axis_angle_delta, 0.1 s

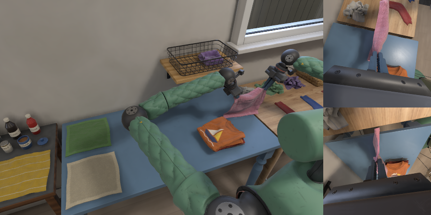R 663 -481 992, 11 37 -92, -99 1 -11, 6. L 665 -273 991, 9 -59 -81, -99 1 -11, 4. Base. Camera -77 487 1714, 72 -29 -64, -38 -93 -1

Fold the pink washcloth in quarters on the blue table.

right position: -0.3 0.4 2.9; rotation: 0.08 1.00 0.00 1.6; gripper: 0.7
left position: -0.3 0.5 2.9; rotation: -0.23 0.97 0.00 1.6; gripper: 0.0
base: 0.0 0.0 0.0
